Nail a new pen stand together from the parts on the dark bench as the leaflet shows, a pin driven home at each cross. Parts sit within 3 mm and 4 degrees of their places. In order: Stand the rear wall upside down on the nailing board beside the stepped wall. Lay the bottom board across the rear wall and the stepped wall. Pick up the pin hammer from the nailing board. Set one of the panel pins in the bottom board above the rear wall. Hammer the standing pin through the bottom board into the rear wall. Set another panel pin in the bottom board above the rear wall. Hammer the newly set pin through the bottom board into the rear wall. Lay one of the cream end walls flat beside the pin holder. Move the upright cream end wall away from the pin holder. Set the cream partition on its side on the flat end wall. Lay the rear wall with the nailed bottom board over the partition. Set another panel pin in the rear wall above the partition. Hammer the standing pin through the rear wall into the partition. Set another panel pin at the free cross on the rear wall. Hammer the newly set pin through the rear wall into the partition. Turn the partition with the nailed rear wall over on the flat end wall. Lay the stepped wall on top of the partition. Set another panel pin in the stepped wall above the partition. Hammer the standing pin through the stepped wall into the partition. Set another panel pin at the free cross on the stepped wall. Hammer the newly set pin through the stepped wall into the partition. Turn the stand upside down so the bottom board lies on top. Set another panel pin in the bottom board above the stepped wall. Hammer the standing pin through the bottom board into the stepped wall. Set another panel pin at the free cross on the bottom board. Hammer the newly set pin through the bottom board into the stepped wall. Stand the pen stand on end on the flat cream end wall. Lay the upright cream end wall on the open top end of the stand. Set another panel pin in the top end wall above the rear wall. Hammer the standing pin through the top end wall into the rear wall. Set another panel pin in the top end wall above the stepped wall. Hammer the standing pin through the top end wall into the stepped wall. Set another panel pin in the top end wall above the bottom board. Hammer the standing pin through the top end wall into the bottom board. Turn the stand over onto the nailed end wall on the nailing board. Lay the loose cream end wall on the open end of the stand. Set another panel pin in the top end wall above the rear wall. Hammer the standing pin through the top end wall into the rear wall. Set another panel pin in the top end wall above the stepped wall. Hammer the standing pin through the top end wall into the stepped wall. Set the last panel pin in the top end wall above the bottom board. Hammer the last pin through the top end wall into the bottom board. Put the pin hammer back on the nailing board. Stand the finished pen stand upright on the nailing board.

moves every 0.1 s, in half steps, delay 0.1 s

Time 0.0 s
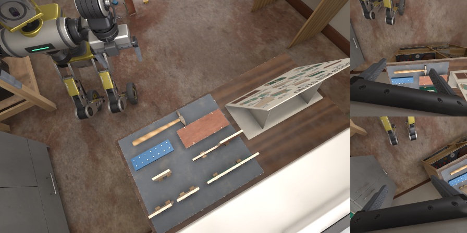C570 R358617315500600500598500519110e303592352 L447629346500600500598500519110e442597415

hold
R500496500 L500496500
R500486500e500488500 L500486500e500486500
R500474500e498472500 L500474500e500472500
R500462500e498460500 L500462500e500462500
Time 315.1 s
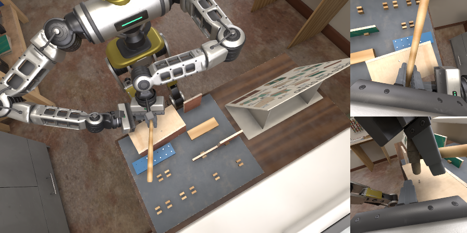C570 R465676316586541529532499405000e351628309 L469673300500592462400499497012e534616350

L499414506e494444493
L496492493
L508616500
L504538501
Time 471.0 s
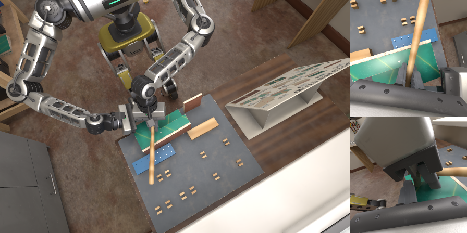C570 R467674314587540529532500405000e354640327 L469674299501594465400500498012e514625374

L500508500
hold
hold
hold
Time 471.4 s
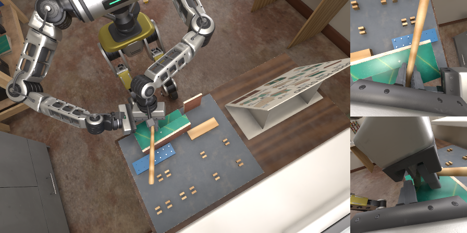C570 R467674314587540529532500405000e354640327 L469673298501593464400501498012e514625374

L504514501
R502502500 L504518501
R504502501 L506528501
L506538499
L506546499
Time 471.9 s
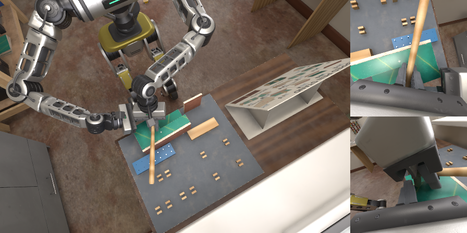C570 R467674314587540529532499405000e354640327 L469674299501593464400500498012e514625374

L508552498
hold
hold
L510552498
hold
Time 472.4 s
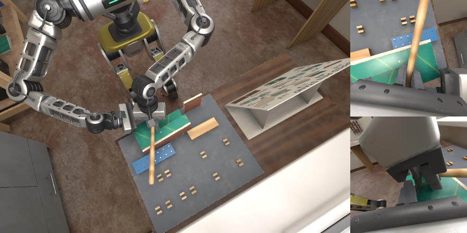C570 R467674315587540529532499405000e354640327 L468674299500594465400499498012e514625374

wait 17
L510548498
L508538500
L506526501
L504518499
L502512500
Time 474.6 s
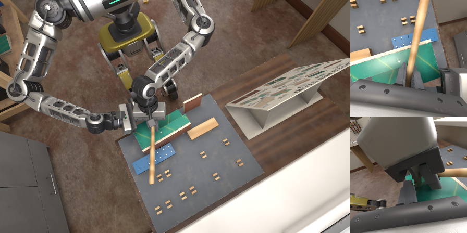C570 R467674314587540529532500405000e354640327 L469674299500594465400500498012e514625374

L502510502
hold
hold
hold
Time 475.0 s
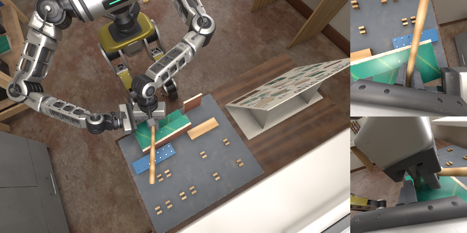C570 R467674314587540529532500405000e354640327 L469674299501593464400500498012e515625374

hold
hold
hold
R502504500
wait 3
L502514500
L502518500
L504528499
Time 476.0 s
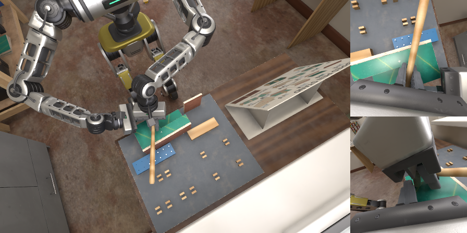C570 R467674314587540529532500405000e354640327 L469674299501593464400500498012e515625374

L504538499
L506546499
L508552498
hold
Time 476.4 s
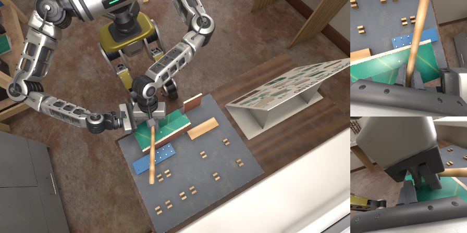C570 R467674315587540529532499405000e354640327 L469674299500593464400499498012e514625374

L510552500
hold
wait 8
L510550498
L508538500
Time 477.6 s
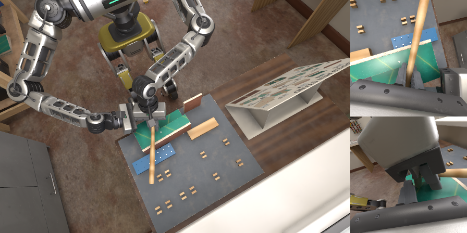C570 R467674315587540529532499405000e354640327 L469674299500594465400499498012e514625374

L506526501
L504518501
L502512502
L502510500
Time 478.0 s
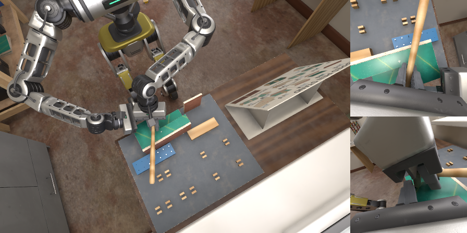C570 R467674314587540529532499405000e354640326 L469674299501593464400500498012e515625374

hold
hold
hold
R502504500
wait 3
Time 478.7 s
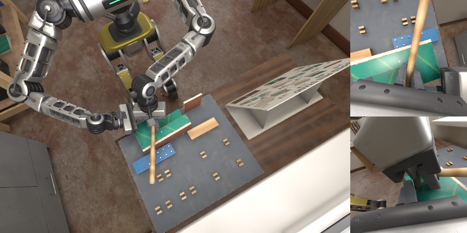C570 R467674314587540529532499405000e354640326 L469674299501593464400500498012e515625374

hold
L502514500
L502518500
L504528499
L504538499
L506546499
L508552498
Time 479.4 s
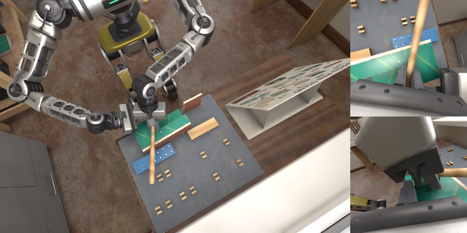C570 R467674315587540529532499405000e354640327 L469674299500593464400500498012e514625374

L508552498
hold
hold
hold
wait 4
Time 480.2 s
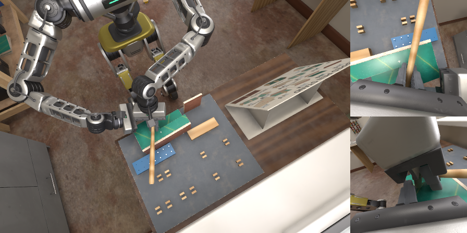C570 R467674315587540529532499405000e354640326 L469674299500594465400499498012e514625374

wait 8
L508540500
L506528501
L504518499
L502512502
L502512502
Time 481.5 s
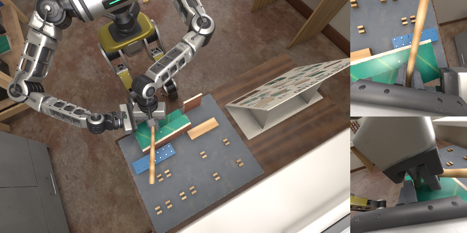C570 R468674314587540529532500405000e354640326 L469674299501594465400500498012e514625374

hold
L502512500
hold
hold
R489488496 L502496500
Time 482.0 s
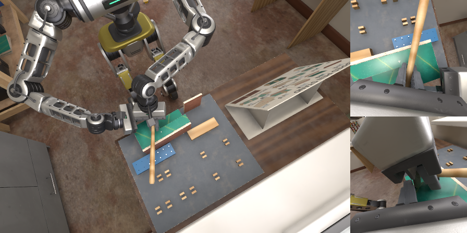C570 R467674314587540529532500405000e354640326 L469674299501593464400500498012e515625374

R474474491 L502480500
R454466477 L500456500
R443470461500502500512 L498442500
R451484428500508500500 L500450500
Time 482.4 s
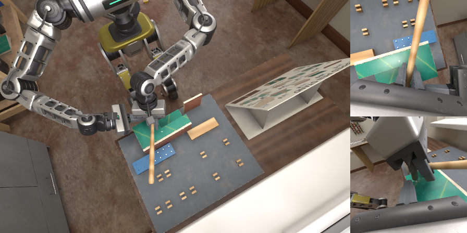C570 R460669311587540528531500405000e350637327 L469668299501593464400501498012e515623374

R466494405500512500500 L498466500
R480500392500516500500 L500482500
R484504391500516500500 L502492498
R486506391500518500500 L509496486
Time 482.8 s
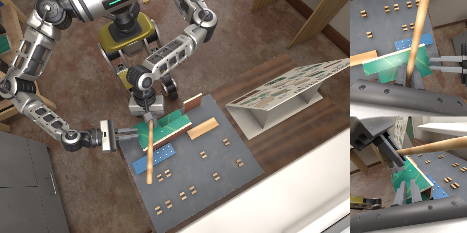C570 R454667290589540520522500402012e350636327 L469662299501593464400501498012e515618373

R486510393500518500500 L517494472
R493530404500516500500 L527492460
R500554420500514500500 L531490453500500502500
R511580455 L528490458
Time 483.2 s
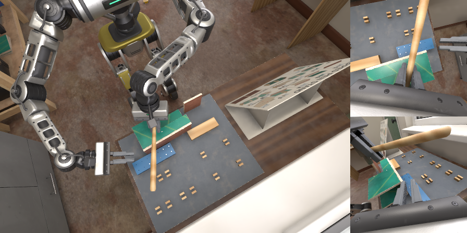C570 R451672269591540510511500401012e360638323 L473660292501593464400500498012e513617372

R518592488 L520492469
R517578505 L509494484
R511554506
R505528503
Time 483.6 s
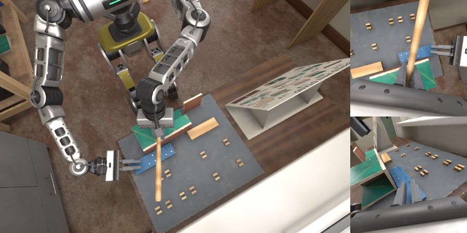C570 R454688266591540508509500400012e371645323 L477659287500593464400500498012e509616370

hold
R500500500500502500500
hold
hold
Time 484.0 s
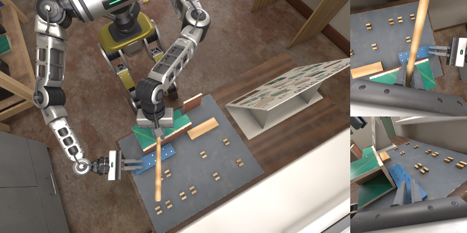C570 R455690266591540507508500400012e373647323 L477659287501593464400500498012e509616370

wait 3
R498498500
hold
L498498502
hold
hold
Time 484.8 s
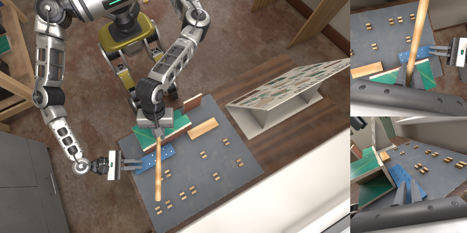C570 R454690266591540507508500400012e372647323 L477659287501593464400500498012e509616371

R519506502
R536512505500500502500
R540514506
R533514503498500502500
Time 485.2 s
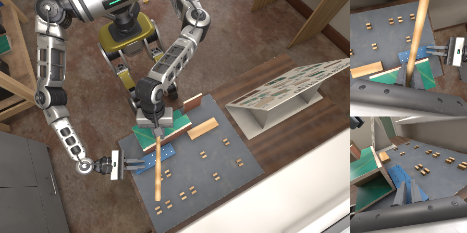C570 R458691267591540507508501400012e375647323 L477659287501593464400500498012e509616371

R521510502 L500500500
hold
hold
R498498500500500500497
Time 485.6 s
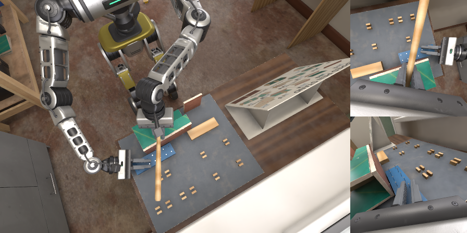C570 R463693267591541507508500400012e379648323 L477659287501593464400500498012e509616371

hold
R500500500500500500497 L500498500
hold
hold
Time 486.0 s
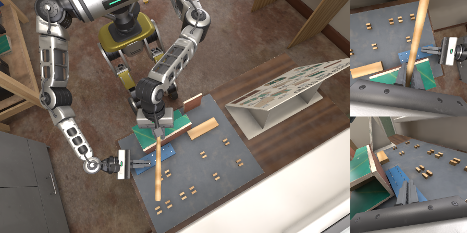C570 R463693267591541507508500400002e379648323 L477659287501593464400500498012e509616371

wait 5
R500498500
R498492500
R496484501
R493482504
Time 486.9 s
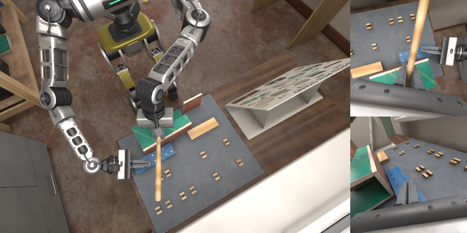C570 R463692267591541507508500400002e378648323 L477659287501593464400500498012e509616371

R491484508
R495492507
R498500502
R498522502
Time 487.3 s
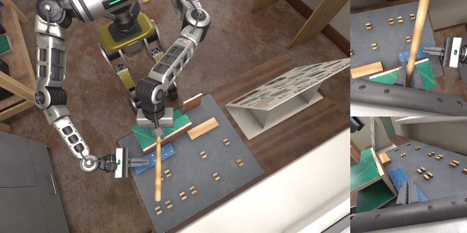C570 R461689268591541507508500400002e374647323 L477659287501593464400500498012e509616371

R498536502
R498532502
R496526501
hold
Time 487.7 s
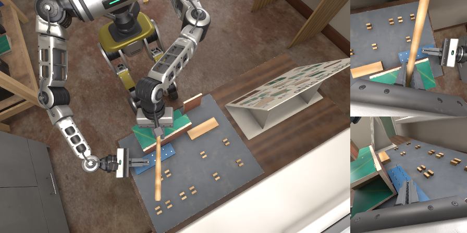C570 R462693268591540507508500400003e376648323 L477659287501593464400500498012e509616371

R498508498500500502497
hold
hold
hold
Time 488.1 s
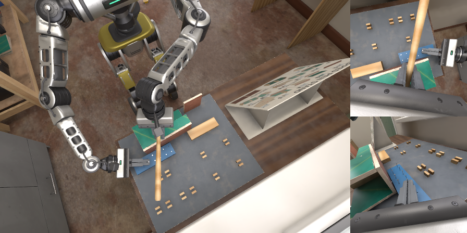C570 R461694268591540508508500400001e377649323 L477659287501593464400500498012e509616371

hold
R498486500
R498460500e473476489
R500432498500498500500
R501420504500494500500
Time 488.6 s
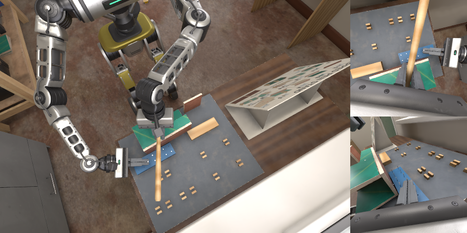C570 R461688268591541508508500400001e374647323 L477659287501593464400500498012e509616371

R506410519500486500500
R510410541500480500500
R521438573500478500500
R530476600500478500500
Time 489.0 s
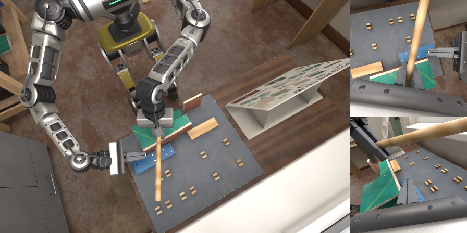C570 R463670274590541517519500402001e369639320 L477659287501593464400500498012e509616371

R543502600500480500500
R550512584500484500500
R547516560
R540516535
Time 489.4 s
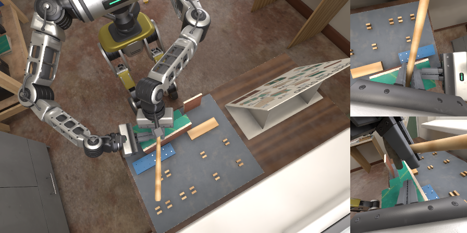C570 R472670294586542528531500405001e367639321 L477659287501593464400500498012e509616371

R521510514
R507504505
hold
hold
R500504500501498496500
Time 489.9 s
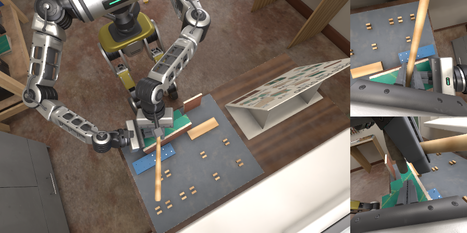C570 R476672297586542529531500405001e369641321 L477659287501593464400500498012e509616371

R498508502501498494500
R498510502501500496500
R500508500
R500506500
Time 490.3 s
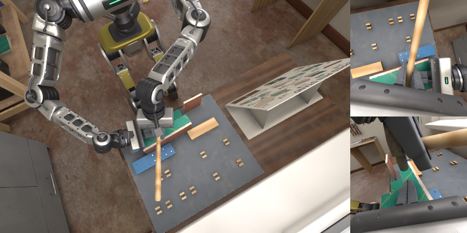C570 R476673297587539530532500405001e369643322 L477659287501593464400500498012e509616371

hold
hold
L500510500
L507564503500500498500
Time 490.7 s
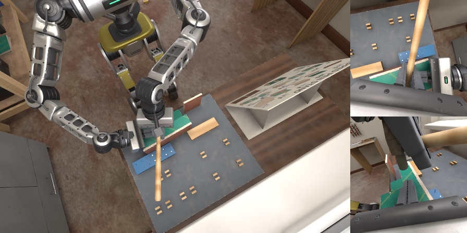C570 R476674297588538529532500405001e369643322 L477659287501593464400500498012e509616371

L511602506
L505522503
L498448500
L499498494
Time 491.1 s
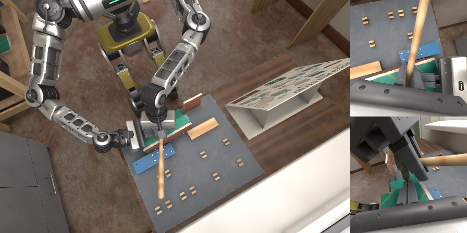C570 R476674297588538529532500405001e369643322 L478666288501594465400500498012e510620371

L505570503
L505524503
L496438499
hold
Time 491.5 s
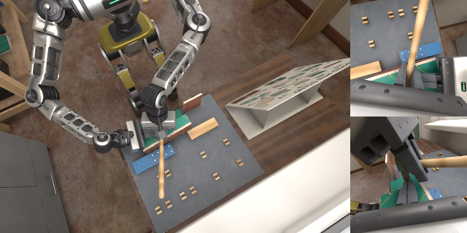C570 R476674297588539529532500405001e369643322 L478667288501594465400501498012e510620371

L496492501
L502536502
L504538499500500500500
L500528502
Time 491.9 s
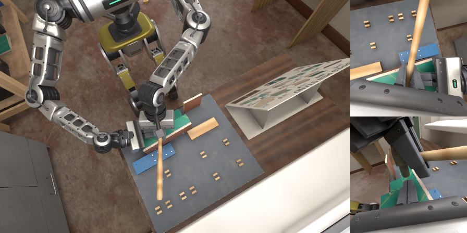C570 R476674297588538529532500405001e369643322 L477666287502593464400501498012e510618371

L500518500
L500510500
hold
L502506500
hold
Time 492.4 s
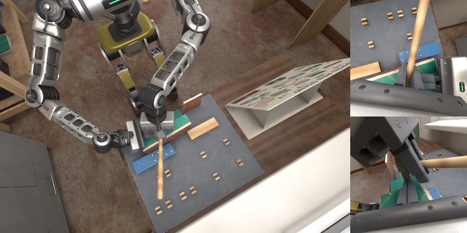C570 R476674297588538529532500405001e369643322 L477669288501593464400501498012e510620371

hold
L500482500
L498460500
L496446501
L496452501
L498472500502500500500
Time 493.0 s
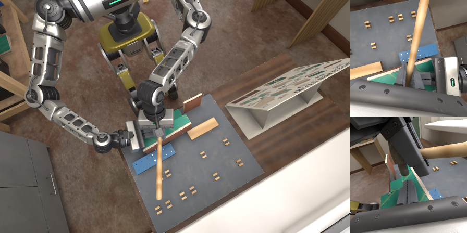C570 R476674297588538529532500405001e369643322 L477662288502593464400501498012e510617371

hold
L498498500
hold
hold
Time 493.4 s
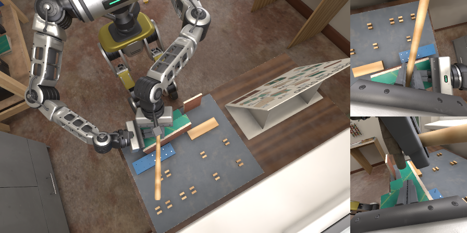C570 R476674297588538529532500405001e369643322 L477658288502594465400501498012e509615371

L500500500
R495496495499500504500 L509496504
R487482488498500509500 L523492512
R476474474492500520500 L539484521
R462482455486500540500 L551480529
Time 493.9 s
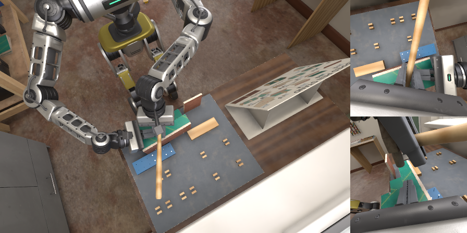C570 R475672296586541529532500405001e369641321 L479658289502594465400501498012e512615371

R450492435482500555500 L551480529
R442498426480500561500e533420471 L541484522
R443506428478500564500 L525490511
R448516433478500564500 L511494504
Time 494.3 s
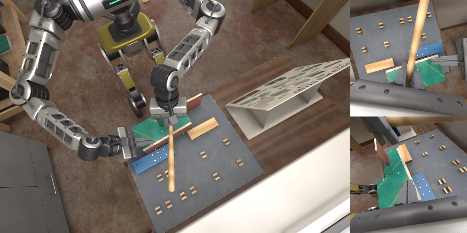C570 R465670284566571522532500405001e372627316 L488654294502593465400501498012e522614376

R455534440479500566500
R463550446479500566500
R472562455479500559500
R478572464483500548500
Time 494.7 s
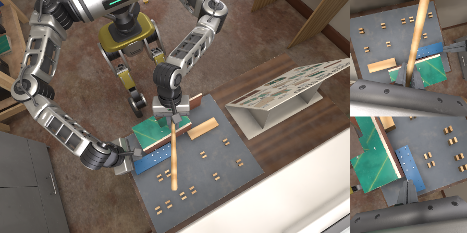C570 R455676270526596509532500405001e387617313 L490653295502594465400501498012e523613377

R485570477488500533500
R494564491
R500546498497498505500
hold
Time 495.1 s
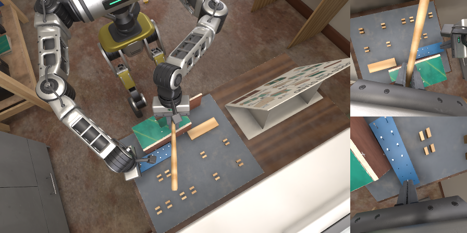C570 R451690265501600500532500405001e401621315 L490653295502594465400501498012e523613377

R502504502500500500500
hold
hold
R502510502
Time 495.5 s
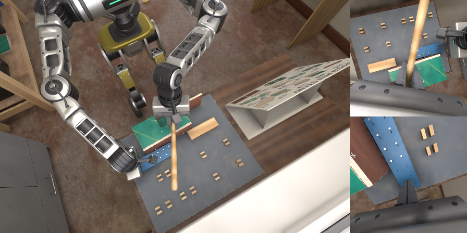C570 R452693265500600500532500405001e402622315 L490653295502594465400501498012e523613377

R503516504
R503516504
R500512502
hold
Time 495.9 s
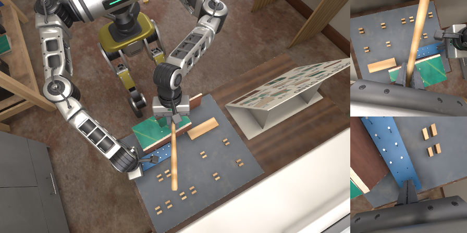C570 R452695265501600500532500405001e403624316 L490653295502594465400501498012e523614377

R500502500500500500510
R500502500500500500508
hold
R500500500
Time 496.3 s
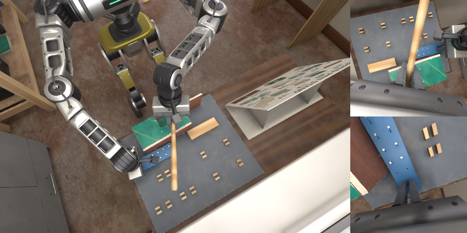C570 R452696265501600500532500405008e403624316 L490653295502594465400501498012e523614377

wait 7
R500502500500500500492
hold
hold
hold
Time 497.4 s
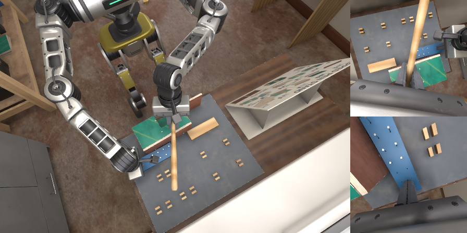C570 R452696265501600500532500405001e403624316 L490653295502594465400501498012e523613377

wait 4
R500500500
R498492500
R498480500
R500474500 L500498502
R500476500
